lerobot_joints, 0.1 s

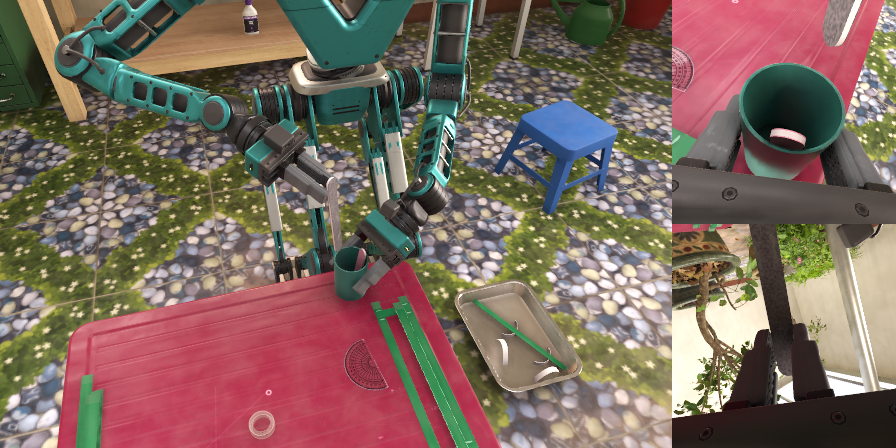R joints 3 61 -34 130 -163 18 -138, 429 -142 762, 74 61 -29, -61 79 13, 18. L joints 9 -1 -30 75 -124 45 -66, 433 -101 546, 30 -81 -50, -94 -35 0, 62. Torso joints 29. Camera 1008 -285 1275, -68 19 -70, 27 96 0
{"right_j1.pos": 3.3, "right_j2.pos": 60.9, "right_j3.pos": -33.6, "right_j4.pos": 130.0, "right_j5.pos": -163.3, "right_j6.pos": 18.5, "right_j7.pos": -137.9, "right_grip.pos": 19, "left_j1.pos": 9.3, "left_j2.pos": -1.3, "left_j3.pos": -29.6, "left_j4.pos": 75.3, "left_j5.pos": -123.7, "left_j6.pos": 45.0, "left_j7.pos": -66.2, "left_grip.pos": 66, "t1.pos": 29.0}

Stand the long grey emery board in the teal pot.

{"right_j1.pos": -1.6, "right_j2.pos": 59.4, "right_j3.pos": -31.8, "right_j4.pos": 129.3, "right_j5.pos": -162.2, "right_j6.pos": 11.1, "right_j7.pos": -148.7, "right_grip.pos": 9, "left_j1.pos": 9.3, "left_j2.pos": -1.3, "left_j3.pos": -29.6, "left_j4.pos": 75.2, "left_j5.pos": -123.6, "left_j6.pos": 44.9, "left_j7.pos": -66.3, "left_grip.pos": 57, "t1.pos": 29.5}
